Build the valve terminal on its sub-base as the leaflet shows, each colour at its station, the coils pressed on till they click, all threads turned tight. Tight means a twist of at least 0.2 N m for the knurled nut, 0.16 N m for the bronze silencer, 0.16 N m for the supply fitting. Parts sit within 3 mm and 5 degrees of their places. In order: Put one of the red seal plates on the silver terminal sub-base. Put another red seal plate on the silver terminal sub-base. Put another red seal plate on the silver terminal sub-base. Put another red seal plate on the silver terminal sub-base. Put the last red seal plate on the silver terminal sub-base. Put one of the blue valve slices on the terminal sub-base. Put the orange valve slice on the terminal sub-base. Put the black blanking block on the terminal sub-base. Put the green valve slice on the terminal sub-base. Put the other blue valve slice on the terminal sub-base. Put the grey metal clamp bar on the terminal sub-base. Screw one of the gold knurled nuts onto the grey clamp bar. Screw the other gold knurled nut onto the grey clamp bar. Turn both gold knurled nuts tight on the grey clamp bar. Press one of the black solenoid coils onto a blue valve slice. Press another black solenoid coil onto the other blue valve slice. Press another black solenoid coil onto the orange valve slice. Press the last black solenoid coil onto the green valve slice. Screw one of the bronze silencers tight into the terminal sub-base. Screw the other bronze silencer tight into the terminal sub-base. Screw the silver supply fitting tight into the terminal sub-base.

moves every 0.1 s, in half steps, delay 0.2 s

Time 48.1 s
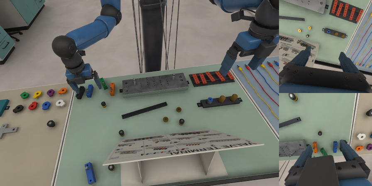C554 R429629351500600500402500481094e461579425 L574591334500600500598500519094e578558410

hold
hold
hold
hold
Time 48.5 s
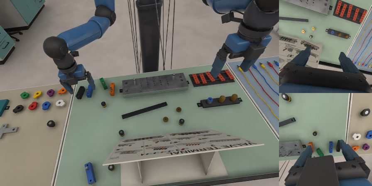C554 R424628351500600500402500482094e454579425 L569591333500600500598500518094e571558409

hold
hold
hold
hold
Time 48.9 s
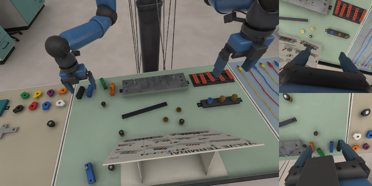C554 R425628351500600500402500482094e455579425 L570592333500600500598500519094e571558409

hold
hold
hold
L499514513500492500500
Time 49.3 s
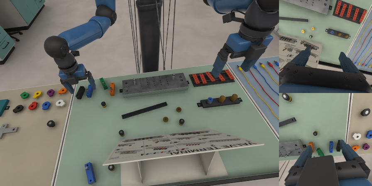C554 R425628351500600500402500482094e454579425 L570592333500600500598500518094e571558409

L499532530500484500500
L501554550500470500500
L503572567500456500500
L504582578500444500500
